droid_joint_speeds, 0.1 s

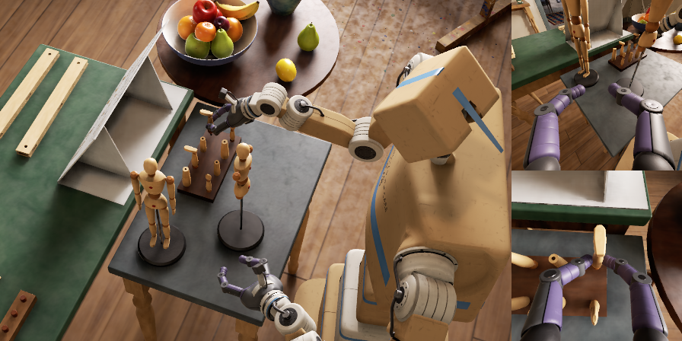R joints 15 2 6 97 6 -66 89, 547 -360 814, 69 -13 -71, -19 -98 -1, 11, tips 0 -13 145, 0 15 146. L joints 19 56 -28 136 -35 -25 161, 404 149 969, 62 -67 -40, -73 -68 0, 33, tips 0 25 146, 0 -25 146. Torso joints 476. Base. Camera 292 918 2464, 6 -57 -82, -99 -14 3

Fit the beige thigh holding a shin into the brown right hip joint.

[0.18, -0.09, 0.09, 0.25, -0.17, -0.41, -0.13, 1.00, 0.000, 0.000, 0.000, 0.000, 0.000, 0.000, 0.00, 0.00, 0.00, 0.00, 0.00, 0.00, 0.00, 0.74, 0.000, 0.000, 0.000, 0.000, 0.000, 0.000, 0.000, 0.000, 0.000, 0.00]
